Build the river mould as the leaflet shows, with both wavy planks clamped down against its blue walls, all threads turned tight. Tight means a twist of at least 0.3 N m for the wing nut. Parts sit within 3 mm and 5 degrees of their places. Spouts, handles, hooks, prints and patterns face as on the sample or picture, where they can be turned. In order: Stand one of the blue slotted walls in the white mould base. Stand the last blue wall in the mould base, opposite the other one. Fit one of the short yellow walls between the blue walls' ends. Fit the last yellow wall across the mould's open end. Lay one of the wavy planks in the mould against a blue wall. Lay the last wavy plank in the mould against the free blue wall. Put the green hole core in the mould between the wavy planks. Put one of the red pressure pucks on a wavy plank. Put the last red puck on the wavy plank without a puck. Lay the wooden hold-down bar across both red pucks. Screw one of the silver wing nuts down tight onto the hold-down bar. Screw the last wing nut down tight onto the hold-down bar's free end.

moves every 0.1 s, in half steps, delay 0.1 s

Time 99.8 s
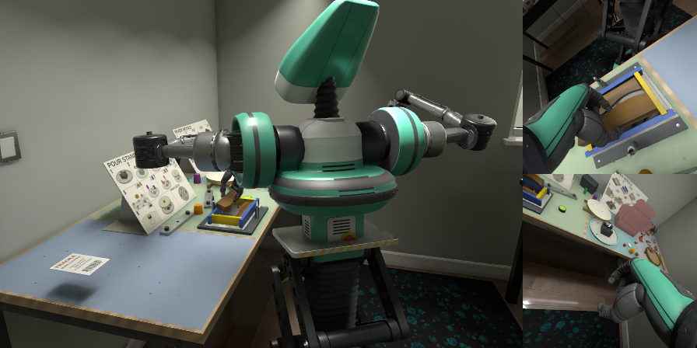C517 R611578610499600500419499559026t516518624i515576625m506544574r490540566l478539560e665551522 L469618557470595497407471525019t515478624i515432625m507455563r490457556l478458551e421559498

hold
L504502499497496505500
L505504497492494508500e505494514
L505510497492496508500
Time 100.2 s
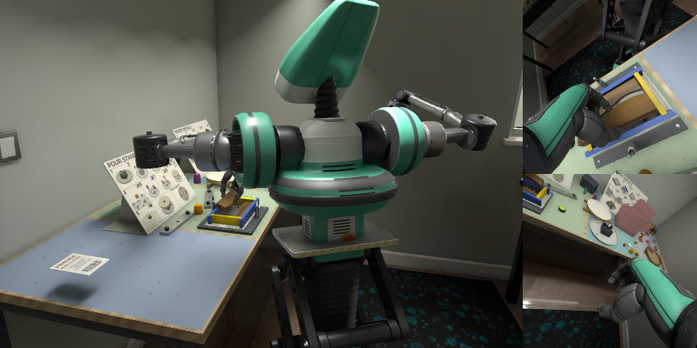C517 R611578610499600500419499559026t516518624i515576625m506544574r490540566l478539560e665551521 L469618557469595496408470524019t515478624i515432625m507455563r490457556l478458551e421559498

L503516497
L502516499
hold
L503504503
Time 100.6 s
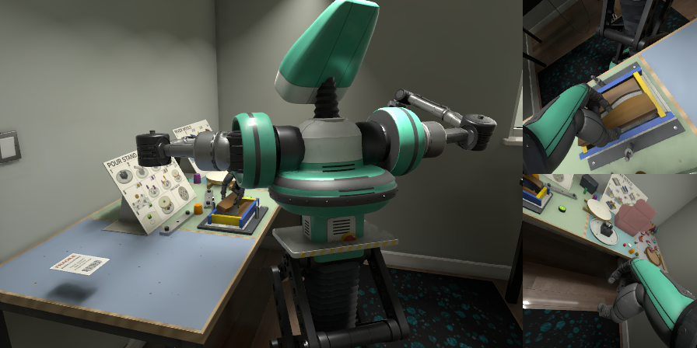C517 R611578610499600500419499559026t516518624i515576625m506544574r490540566l478539560e665551522 L469620557465593492408468524019t515478624i515432625m507455563r490457556l478458551e422558500

L505502505
L505504503502500500500
L504506499506500499500
L503512497509500498500
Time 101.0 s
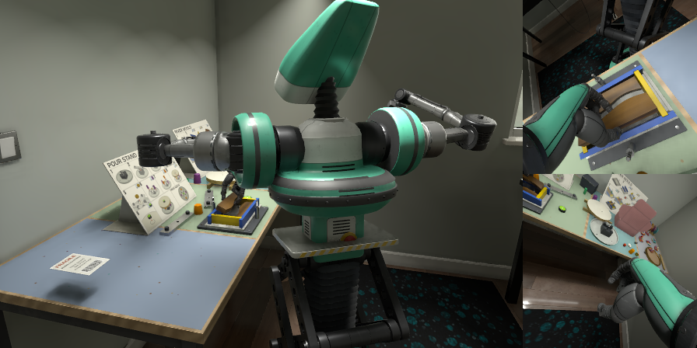C517 R611578610499600500419499559026t516518624i515576625m506544574r490540566l478539560e665551522 L469621558465593492408468524019t516478625i516432625m507455563r490457556l478458551e422559501

L501518496509500498500
L501522496
L503522497502500499500
L502518499
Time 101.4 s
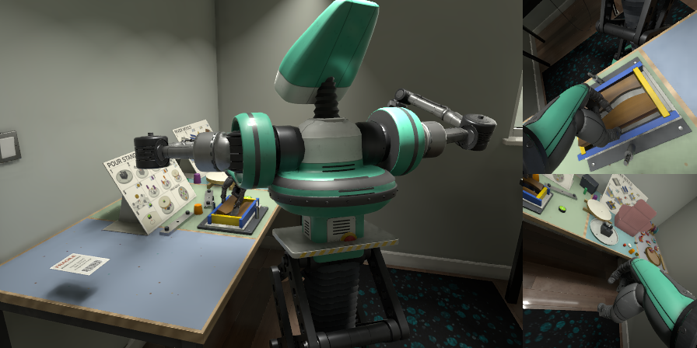C517 R611578610499600500419499559026t516518624i515576625m506544574r490540566l478539560e665551522 L469624557466594497408468522019t516478625i515432625m507455563r490457556l478458551e421560498

L502514499
L502508499
hold
hold
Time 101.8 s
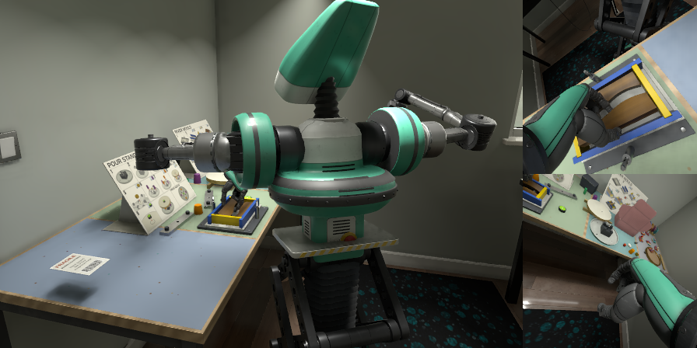C517 R611578610499600500419499559026t516518624i515576625m506544574r490540566l478539560e665551522 L469627557467594497408469522019t515478625i515432625m507455563r490457556l478458551e421561498

hold
L504480499
L504460499
L502456499506498493500
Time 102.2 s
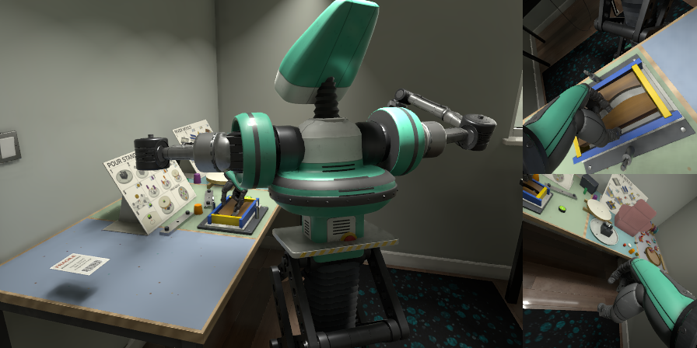C517 R611578610499600500419499559026t516518624i515576625m506544574r490540566l478539560e665552522 L469626557467594497408469522019t515478625i515432625m507455563r490457556l478458551e421560498

L502468499510498486500
L502482499509498488500
hold
hold
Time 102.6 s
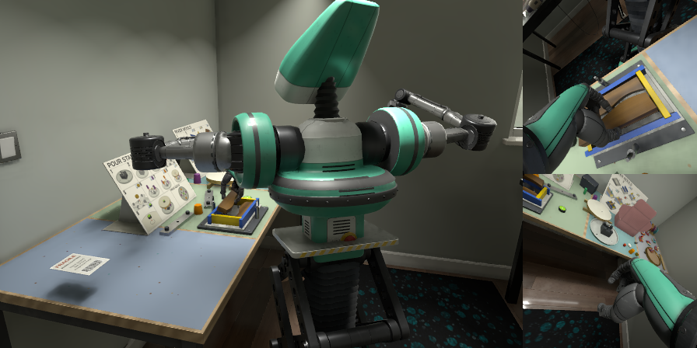C517 R611578610499600500419499559026t516518624i515576625m506544574r490540566l478539560e665551522 L469619558474596502406474520019t515478625i515432625m507455563r490457556l478458551e419559494

hold
hold
hold
hold
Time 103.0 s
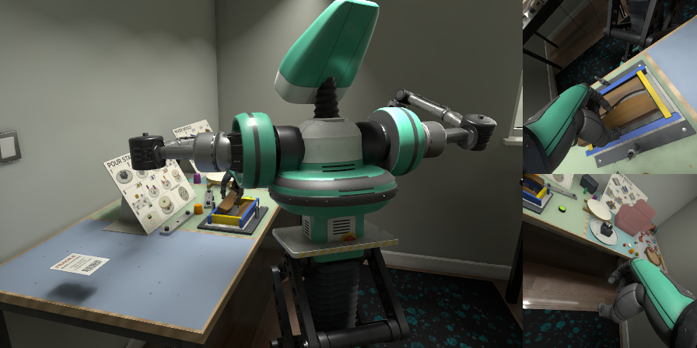C517 R611578610499600500419499559026t516518624i515576625m506544574r490540566l478539560e665551522 L469619558474597502405474519019t515478625i515432625m507455563r490457556l478458551e419559494

L503502497
hold
hold
L502500499
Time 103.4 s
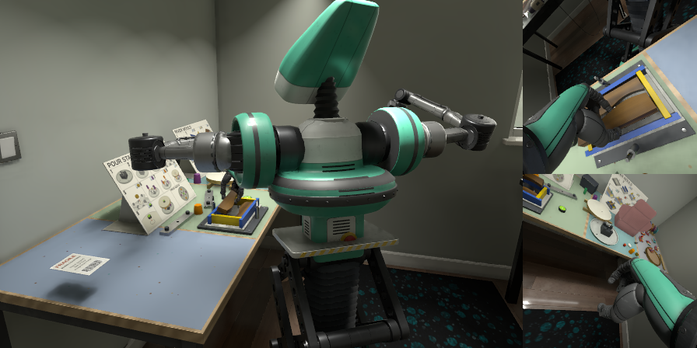C517 R611578610499600500419499559026t516518624i515576625m506544574r490540566l478539560e665551522 L469619557474597502405474519019t515478625i515432625m507455563r490457556l478458551e419559493

hold
L502498499502502509500
L503496497504502516500
L503504497
